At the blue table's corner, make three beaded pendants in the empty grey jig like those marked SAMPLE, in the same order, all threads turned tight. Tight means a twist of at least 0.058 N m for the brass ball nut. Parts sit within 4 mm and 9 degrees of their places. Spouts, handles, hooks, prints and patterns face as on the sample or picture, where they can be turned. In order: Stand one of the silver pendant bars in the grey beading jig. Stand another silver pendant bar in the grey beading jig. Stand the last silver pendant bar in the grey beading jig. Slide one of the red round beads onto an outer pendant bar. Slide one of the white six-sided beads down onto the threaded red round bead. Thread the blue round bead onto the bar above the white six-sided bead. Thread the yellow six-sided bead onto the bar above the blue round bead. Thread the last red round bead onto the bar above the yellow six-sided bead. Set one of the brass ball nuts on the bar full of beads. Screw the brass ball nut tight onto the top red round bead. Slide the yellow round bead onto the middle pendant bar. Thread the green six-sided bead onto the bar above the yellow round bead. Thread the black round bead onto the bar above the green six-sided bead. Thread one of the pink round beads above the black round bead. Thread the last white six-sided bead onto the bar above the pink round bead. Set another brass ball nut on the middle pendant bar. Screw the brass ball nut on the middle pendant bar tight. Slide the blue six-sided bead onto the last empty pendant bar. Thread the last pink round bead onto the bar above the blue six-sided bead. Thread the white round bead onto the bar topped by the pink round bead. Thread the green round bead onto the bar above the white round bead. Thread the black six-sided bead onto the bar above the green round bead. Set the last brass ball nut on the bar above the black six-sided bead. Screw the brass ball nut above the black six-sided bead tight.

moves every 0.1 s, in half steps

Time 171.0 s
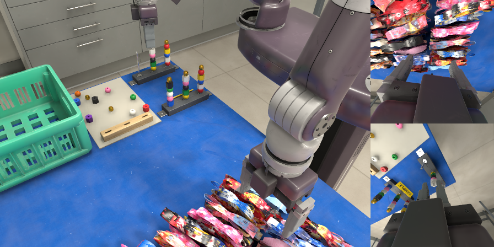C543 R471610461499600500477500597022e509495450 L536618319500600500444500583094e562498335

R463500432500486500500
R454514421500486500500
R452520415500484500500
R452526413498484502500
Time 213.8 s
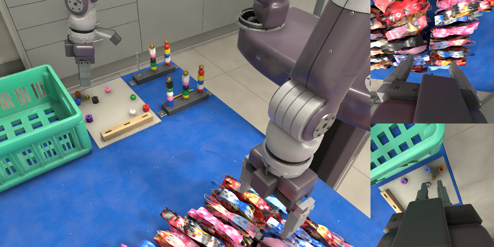C543 R423625426482598490462502592027e484518436 L536618319500600500444500583094e562497335

R451536461499470512500
R470526476499472512500
R489518489499480508500
R500512498498490504500
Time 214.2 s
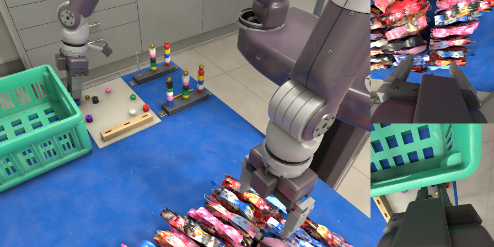C543 R417631422478597486446500584027e480527434 L536618319500600500444500583094e562497335

R500504500
hold
hold
hold
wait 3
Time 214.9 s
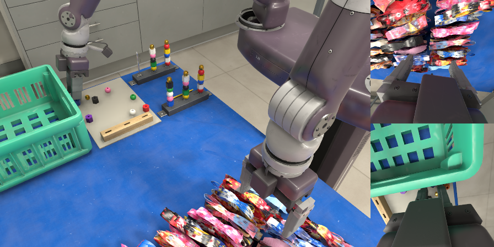C543 R417631422478596486445500584027e480528434 L536618319500600500444500583094e562497335

R504508500
R504520500
R502524500
R502524500
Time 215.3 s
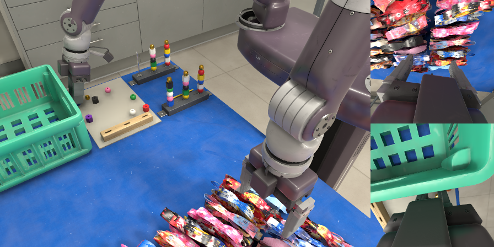C543 R417636422478596486445500584027e479531434 L536618319500600500444500583094e562497335

R502516500
R504508500
R504502500
hold
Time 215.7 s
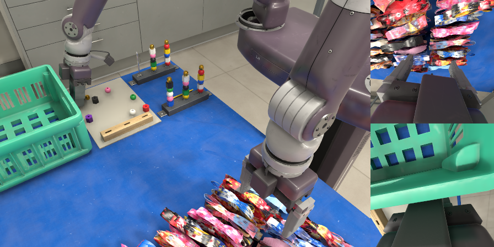C543 R417638422478596486445500584027e478533434 L536618319500600500444500583094e562497335

hold
R502496500500500500473
hold
R502498500
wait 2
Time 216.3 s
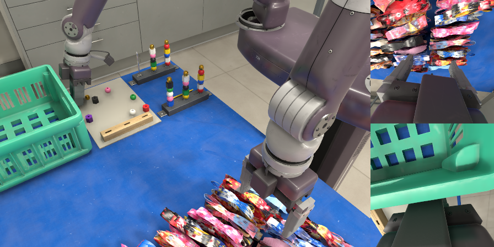C543 R417638422478596486445500584017e478533434 L536618319500600500444500583094e562497335

hold
R504494502
R506488504500496500500
R513482507502488502500
R519478511502482502500
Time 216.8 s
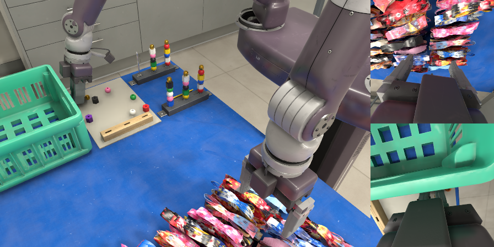C543 R418636423478596485442499581017e479530434 L536618319500600500444500583094e562497335

R525472516502474502500
R534468522502468502500
R538466523502464502500
R538468525502464500500
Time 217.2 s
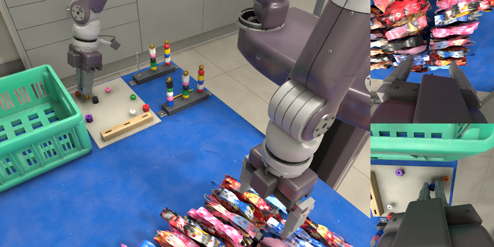C543 R424630427480596482425496566017e483523438 L536618319500600500444500583094e562497335

R538470525504464502500
R540472525504464502500
R540470527504464502500
R540470527502464502500
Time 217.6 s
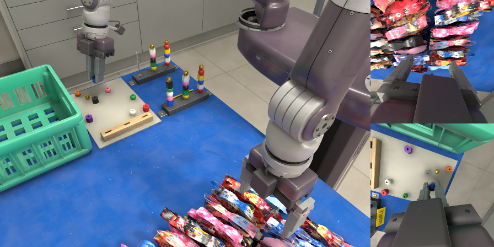C543 R432623433483596480410493542017e489517442 L536618319500600500444500583094e562497335

R540472527502464500500
R540472527504464502500
R540472527504464502500
R540474527504464502500
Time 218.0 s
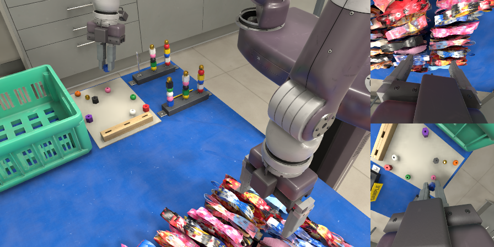C543 R441618439488597478402491516017e495511446 L536618319500600500444500583094e562497335

R540474529504464502500
R542474529504464502500
R542476529502464500500
R540476529502464500500
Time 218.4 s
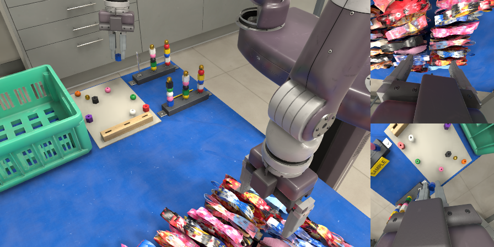C543 R450612446492597477401489488017e500506449 L536618319500600500444500583094e562497335

R542478527504464502500
R542480527504464502500
R536484526504464502500
R530488522504466502500
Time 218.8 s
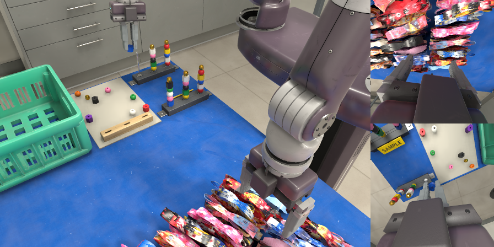C543 R458608452497598479409488461017e506502451 L536618319500600500444500583094e562497335

R523494516502470502500
R517500511502474502500
R510504505502482500500
R506504504502488500500
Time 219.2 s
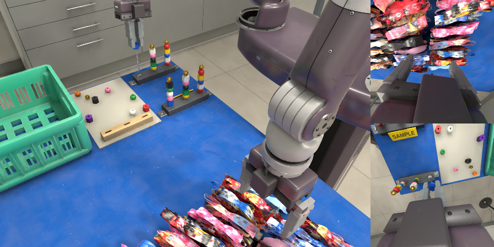C543 R461609454500598480418488444017e507502452 L536618319500600500444500583094e562497335

R504504502
R504502500500496502500
R502500498
R502498500500500500500
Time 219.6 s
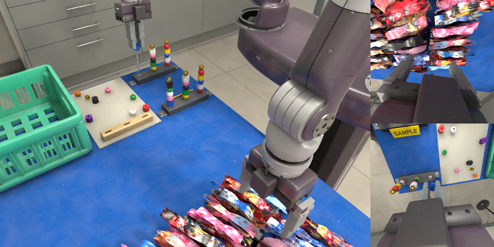C543 R462610454500598480421488440017e506502452 L536618319500600500444500583094e562497335

hold
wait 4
R502500500
R502506500
R502510500
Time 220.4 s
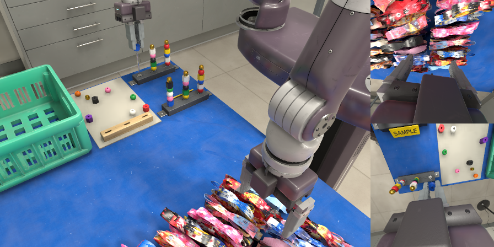C543 R461610454500598480420489441017e506503452 L536618319500600500444500583094e562497335

R502510500
R504508500
R506506500
R508504499
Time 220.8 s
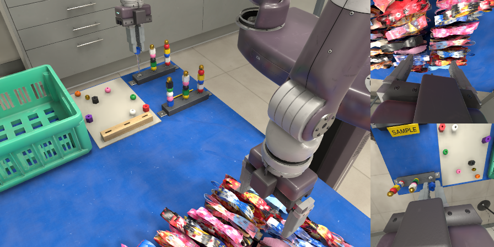C543 R462613454500598480420489441017e505504453 L536618319500600500444500583094e562497335

R506504500
R504504500
R502504500500500498500
R502504500500500496500
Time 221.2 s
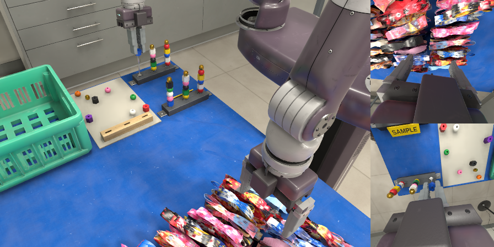C543 R462614454501598480420489441017e504505453 L536618319500600500444500583094e562497335

R502502500500500496500
hold
hold
hold
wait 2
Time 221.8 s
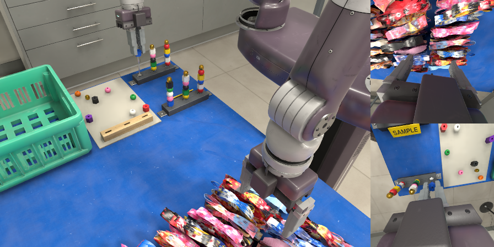C543 R462615454503598480420490441017e503505453 L536618319500600500444500583094e562497335

hold
hold
R502502500500500494500
R500508500499500488500
R498516500497500484500
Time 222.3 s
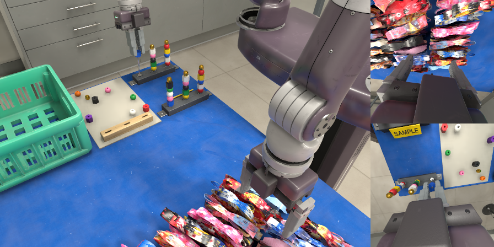C543 R462616454508598480420494441017e501507453 L536618319500600500444500583094e562497335

R498524500497500486500
R500542500499500492500
R504556500
R504558500
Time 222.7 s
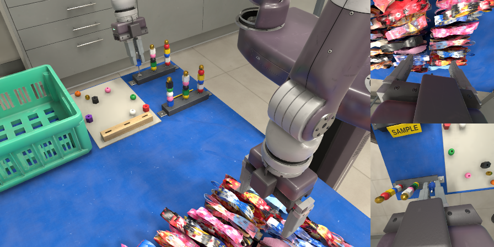C543 R461625454515597479419499441017e494515455 L536618320500600500444500583094e562497335

R504548500
R502530500
R502516500
R502506500
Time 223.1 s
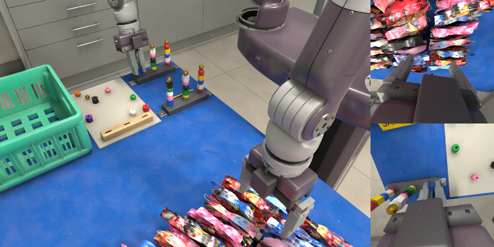C543 R461633454514597479419499441017e491521456 L536618320500600500444500583094e562497335

R504500500500500500510
R504498500500500500509
hold
hold
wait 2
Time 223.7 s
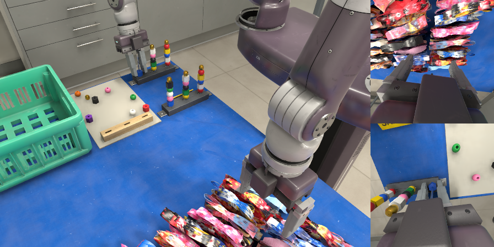C543 R461633454515597479419499441026e491521456 L536618320500600500444500583094e562497335

R502480500502506500500
R500458500504512502500
R500428500506522502500
R502408500508530501500
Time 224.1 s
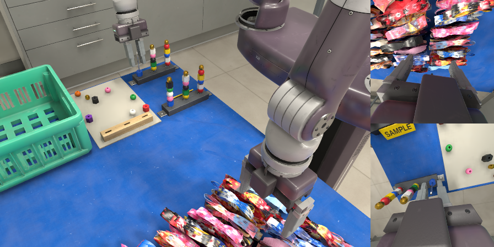C543 R461622455511597481412500452026e495514455 L536618320500600500444500583094e562497335

R500412500510532501500
R494430496510532501500
R472468478510532501500
R449502460510532501500
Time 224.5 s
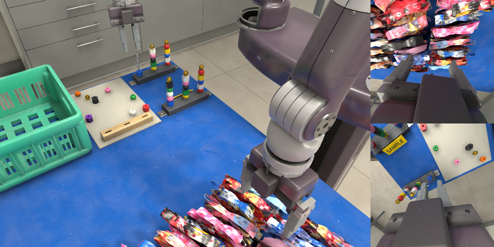C543 R456611451505599487403502475026e501504450 L536618319500600500444500583094e562498335

R434530449510532501500
R430546445510532501500
R436558448510532503500
R447564456510530505500
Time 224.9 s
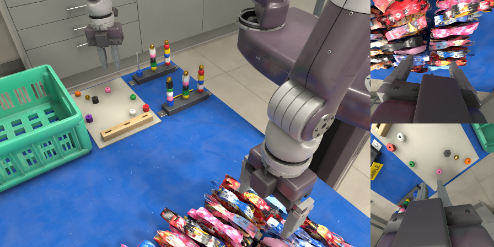C543 R442622440502600494400502499026e491514442 L536618319500600500444500583094e562497335

R464558473510530505500
R481548485508530503500
R494532494506522504500
R500516500504512504500
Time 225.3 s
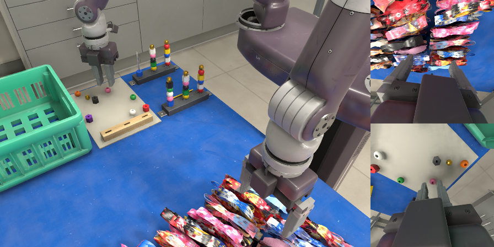C543 R437631437500600500402500518026e485523438 L536618319500600500444500583094e562497335

R502504500
R504500500
hold
hold
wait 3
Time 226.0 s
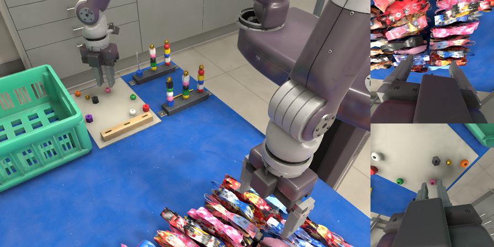C543 R437632437499600500402499519026e485523438 L536618319500600500444500583094e562497335

R502508500
R502520500
R500526500
R500522502
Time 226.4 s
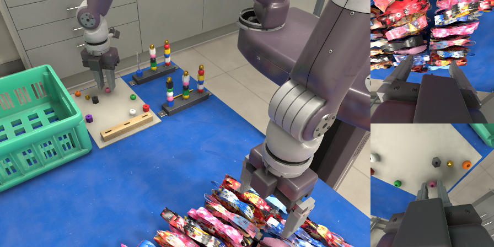C543 R437636437499600500402499519026e484526438 L536618319500600500444500583094e562497335

R502516502
R502508500
hold
R504500500
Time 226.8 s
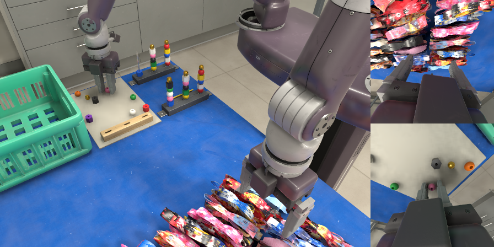C543 R437639437499600500402499519026e483528438 L536618319500600500444500583094e562497335

R504498500500500500474
R502498500
hold
hold
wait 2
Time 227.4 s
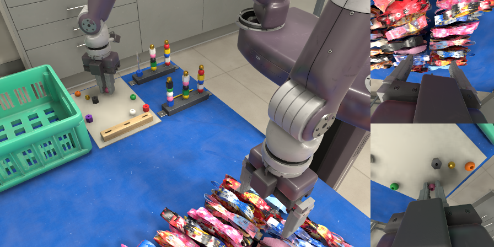C543 R437639437499600500402499519017e483528438 L536618319500600500444500583094e562497335

R504488502500504500500
R510476505500508500500
R521462513500520500500
R529450520500530500500
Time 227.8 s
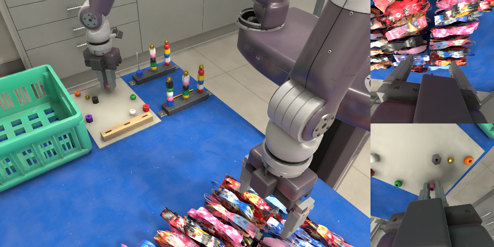C543 R439634439499600500404499527017e485524439 L536618319500600500444500583094e562497335

R536442526500534500500
R542440529500534498500
R544440531500534498500
R546442531500534498500
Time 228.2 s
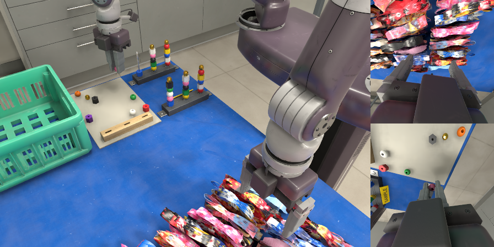C543 R447622445498600500414499551017e493512442 L536618319500600500444500583094e562497335

R548442533500534498500
R548446533500534498500
R544454531500534498500
R538466527502534498500
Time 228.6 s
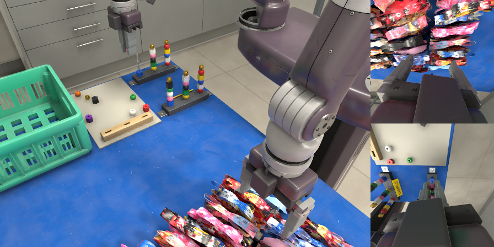C543 R457611452499600499430500571017e504502446 L536618319500600500444500583094e562497335

R528482520502528498500
R517496513500522498500
R508504505500514500500
R504506502500508500500
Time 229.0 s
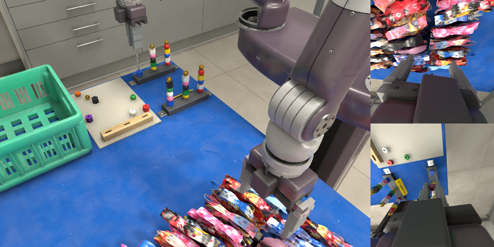C543 R461609455499600500443500582017e506500447 L536618319500600500444500583094e562498335

hold
hold
R504498500
hold
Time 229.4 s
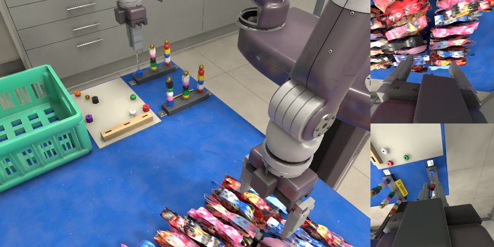C543 R461610455500600500444500583017e506500447 L536618319500600500444500583094e562497335

hold
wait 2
R502508500
R502518498
R502520498
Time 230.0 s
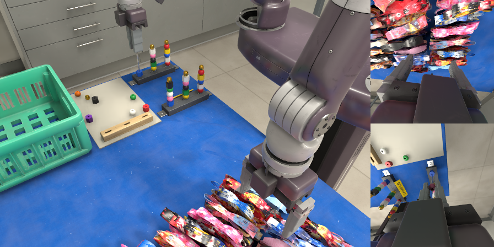C543 R461612455500600500444500583017e505501447 L536618319500600500444500583094e562497335

R502524500
R502538500
R502552500
R502558500
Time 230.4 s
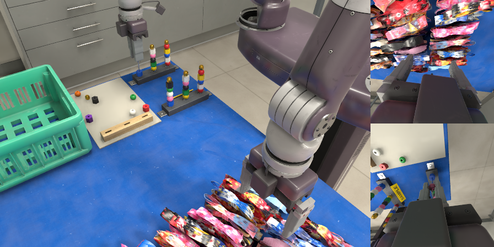C543 R461621454500600500444500583017e500507448 L536618319500600500444500583094e562497335

R502554500
R502536500
R504518500
R504506500
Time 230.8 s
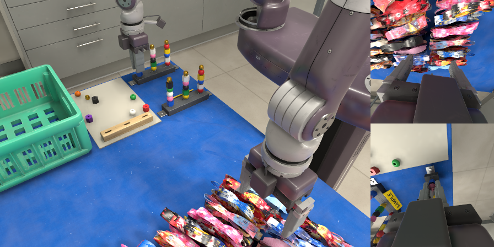C543 R461630455500600500444500583017e496513449 L536618320500600500444500583094e562497335

R502500500500500502510
R502498500500500502509
hold
hold
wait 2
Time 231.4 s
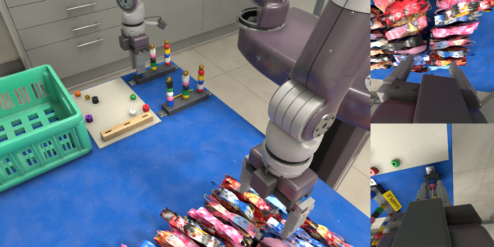C543 R461630455499600500444500583026e496513449 L536618319500600500444500583094e562497335

R496484494
R487472483
R471470456
R459474431
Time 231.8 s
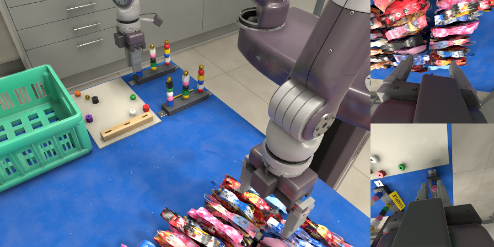C543 R457626450499600500444499583026e496511445 L536618320500600500444500583094e562497335

R464484414
R475494406500500500500
R495504402
R515510401
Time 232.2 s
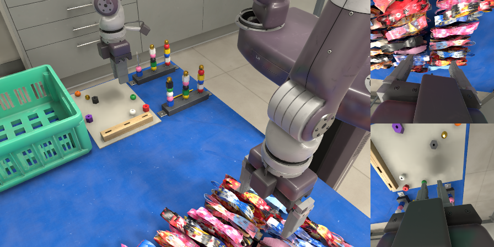C543 R451624430499600501444499583026e494512434 L536618319500600500444500583094e562497335

R531516408
R542522419
R542524441
R531522464
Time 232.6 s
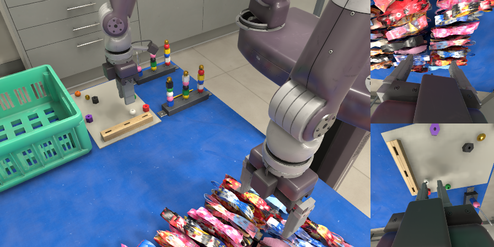C543 R459629412499600501444499583026e496513423 L536618319500600500444500583094e562497335

R519518485
R508512495
hold
hold
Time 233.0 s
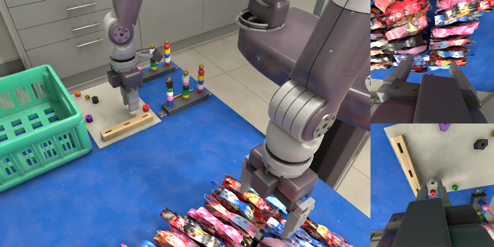C543 R461632410499600500444500583026e496515421 L536618319500600500444500583094e562497335

R502498502
hold
hold
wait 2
R502510500
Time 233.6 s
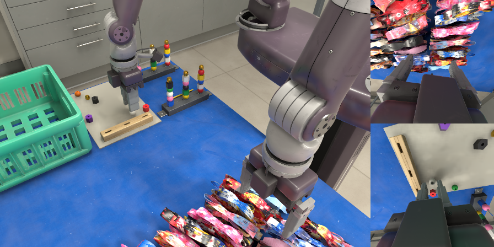C543 R461632410499600500444500583026e496515421 L536618319500600500444500583094e562497335

R502522500
R500524500
R502524502
R502518502
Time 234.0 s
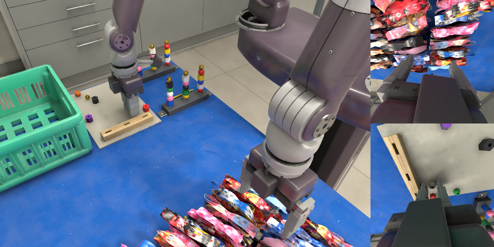C543 R461637410499600500444500583026e493519421 L536618319500600500444500583094e562497335

R502510500
hold
hold
R502498502500500500474
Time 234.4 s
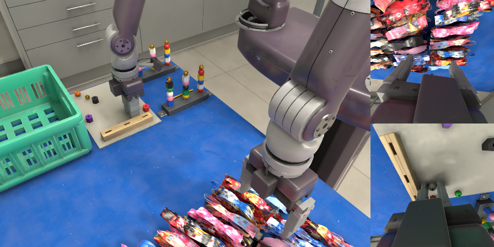C543 R460639410499600500444500583026e493520420 L536618319500600500444500583094e562497335

hold
hold
hold
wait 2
R503484510
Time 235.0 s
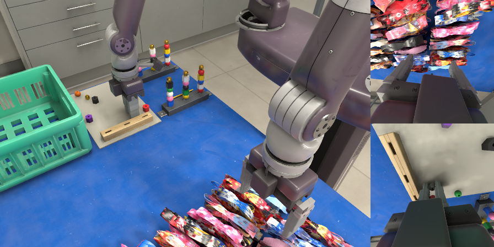C543 R460639410499600500444500583017e493520420 L536618319500600500444500583094e562497335

R504468524
R503450546
R503438566
R502436578
